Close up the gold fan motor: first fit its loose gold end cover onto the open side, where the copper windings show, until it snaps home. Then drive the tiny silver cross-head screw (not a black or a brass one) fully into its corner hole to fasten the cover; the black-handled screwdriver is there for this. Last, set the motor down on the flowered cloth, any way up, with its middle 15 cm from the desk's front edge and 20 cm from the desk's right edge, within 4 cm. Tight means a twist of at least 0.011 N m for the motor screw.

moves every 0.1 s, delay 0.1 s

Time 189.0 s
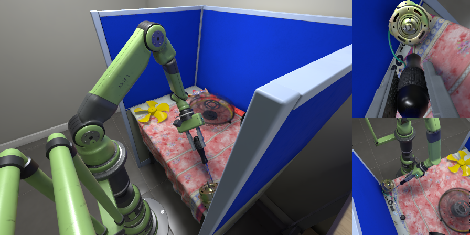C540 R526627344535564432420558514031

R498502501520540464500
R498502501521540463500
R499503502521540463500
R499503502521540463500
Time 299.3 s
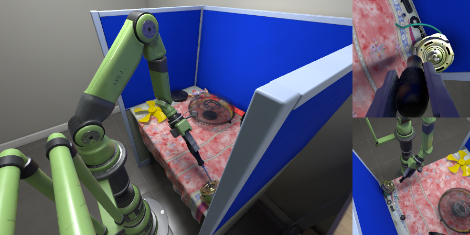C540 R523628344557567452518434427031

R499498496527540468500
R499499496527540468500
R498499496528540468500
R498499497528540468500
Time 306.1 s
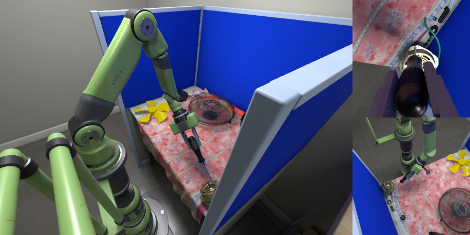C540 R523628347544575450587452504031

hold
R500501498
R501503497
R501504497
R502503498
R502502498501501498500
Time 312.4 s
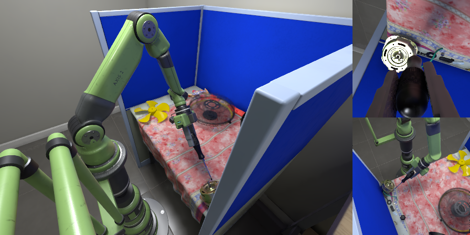C540 R521626349533574441554537576031

hold
hold
hold
R500499497491487513500
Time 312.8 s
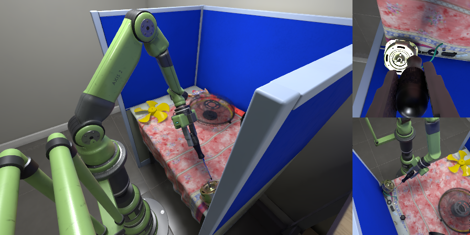C540 R521625349533575442562528573031

R501499495483473525500
R501499495478464533500
R501499496477463533500
R501499496477463533500
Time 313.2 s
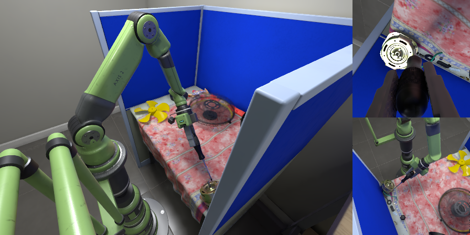C540 R521625348531572438529555579031

R502499496477462533500
R502499497478462534500
R503499497478462534500
R503499497478462534500
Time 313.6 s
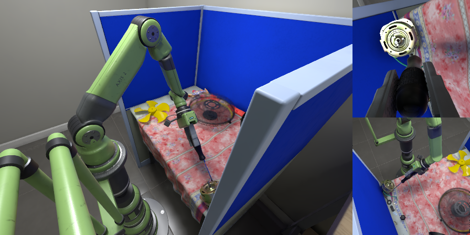C540 R521625346533566433463575555031

R504499498477462534500
R504499499477462534500
R504500499477462533500
R504500499478462533500
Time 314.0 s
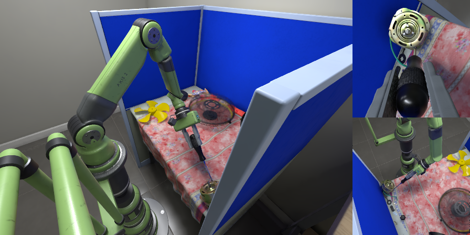C540 R523625345539561431416555502031

R504501500479464531500
R503502499486477521500
R502502499494490509500
hold
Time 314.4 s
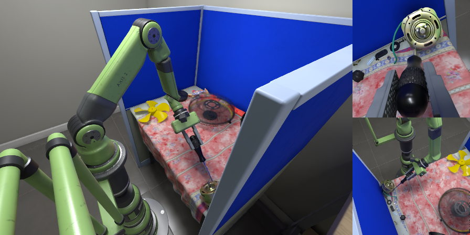C540 R524625345546560434413514452031

R500500499500500500500
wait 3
R501501499
R502502499
R502503498
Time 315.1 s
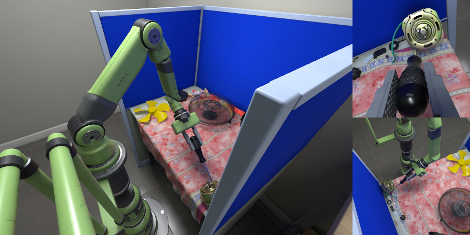C540 R525625344546560434414512451031

R501503498
R501503498501502499500
R501502498502503497500
R500501498502503497500
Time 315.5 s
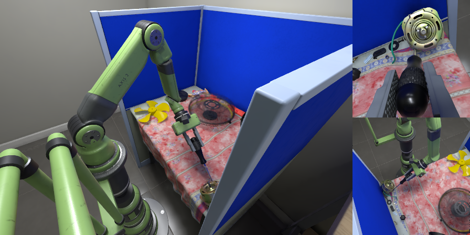C540 R525626344546560434413513452031

R500501498
hold
hold
R499501498507513490500
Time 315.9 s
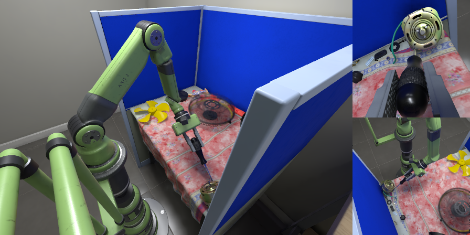C540 R525627344546559434413516454031

R497502498515525479500
R496502498519532472500
R497503498520533472500
R498503498520533472500
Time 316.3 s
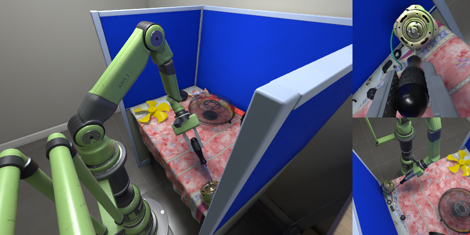C540 R524627343541560432412546487031

R497503499518531474500
R498502499512521483500
R499502499506510493500
R499501499
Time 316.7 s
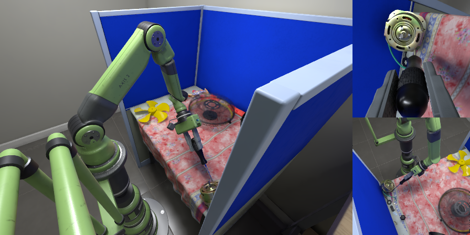C540 R524627343536563431432569527031

hold
hold
R499502499509515488500
R498503500518530475500
R498504501524539466500
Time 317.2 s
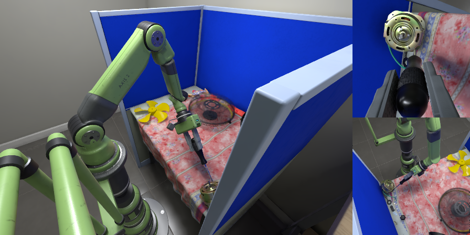C540 R524628343536563431438571533031

R498504501523538468500
R499503501515525479500
R500502500
R500502499501503499500
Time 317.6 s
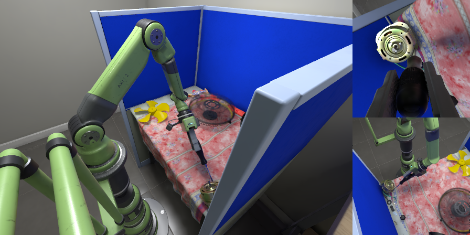C540 R523629344532569435492571570031

hold
R500501499
hold
R500502499505508493500
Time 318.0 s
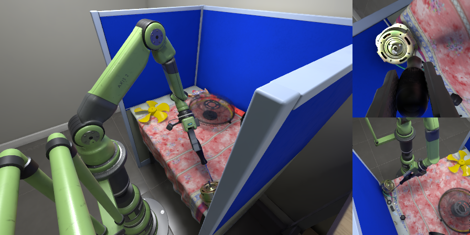C540 R523629344531569434495570571031

R501503501513522481500
R501503502520534470500
R502503502524539466500
R501502501520532472500
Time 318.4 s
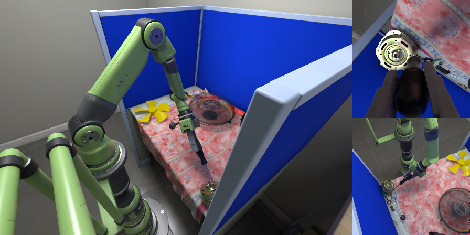C540 R523629344531572438536552578031

R501501500511518485500
R500500500503506495500
hold
hold
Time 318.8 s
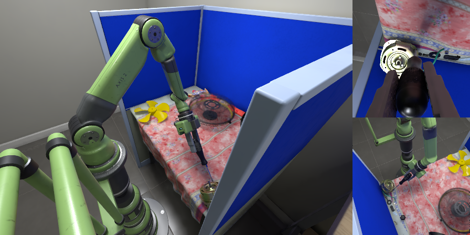C540 R524630345532575442561531573031

R499497503
R497494506
R495489511
R494486513
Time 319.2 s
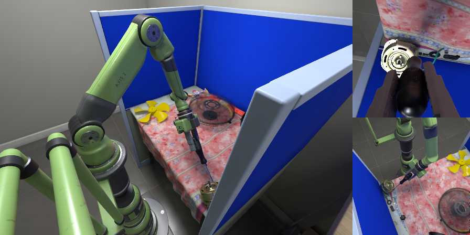C540 R523628346532575441561531573031

R496489510
R498495505
hold
hold
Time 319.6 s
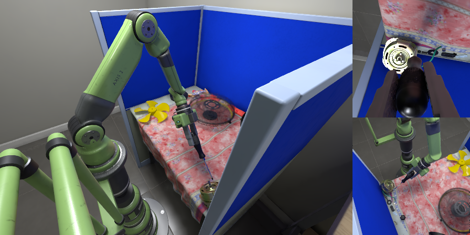C540 R521625349532575441561531573031

hold
R499494506493487511500
R497489513485474523500
R496486517481465530500
R497489517481465530500
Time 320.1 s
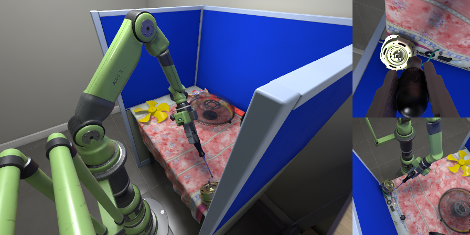C540 R521623352531574440544545578031

R498491516481464531500
R498494516480465531500
R499497515480464530500
R500499515481464530500
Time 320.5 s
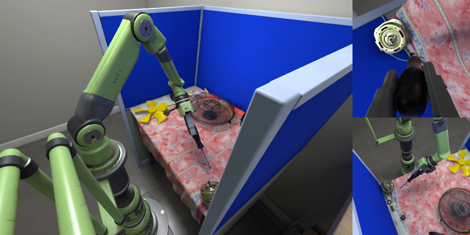C540 R520620358531570436483571569031

R501502514481464530500
R502504514481464531500
R504507512481465531500
R504509511481465531500
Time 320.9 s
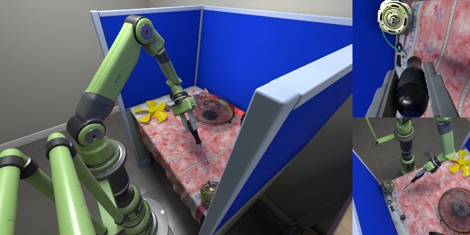C540 R520620364535566434430566528031

R505512509481465530500
R505514508481464530500
R506517506481464530500
R506519505482466528500
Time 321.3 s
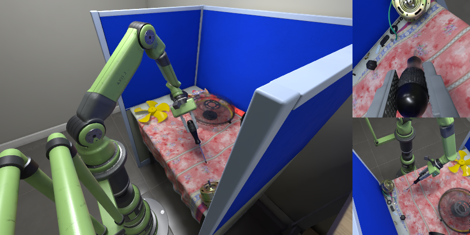C540 R522624367540564435408531475031

R504518502488477519500
R501515502495490508500
R496517507
R491520513
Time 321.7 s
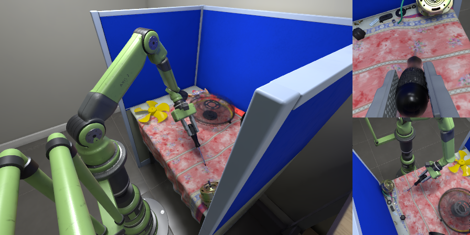C540 R523631369543564437417500443031

R489523515
R490523514
R491525513
R492527513
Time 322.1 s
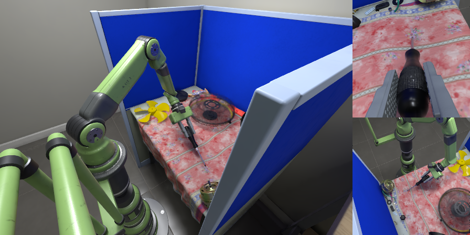C540 R520639374544564437418501443031

R493528511
R494529510
R495527507
R496524505
